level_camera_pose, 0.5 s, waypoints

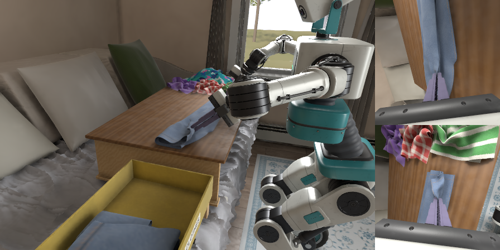R 203 397 1304, -50 85 17, 80 53 -27, 4. L 37 393 915, -72 65 25, 60 76 -24, 4. Base. Camera 1184, 1 39 92, 100 -2 0
R551599576450585517580553473004 L509598479428565525560576476004 B500500500

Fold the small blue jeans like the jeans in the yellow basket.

R551598576453587515583549473030 L509597479434572521567570475030
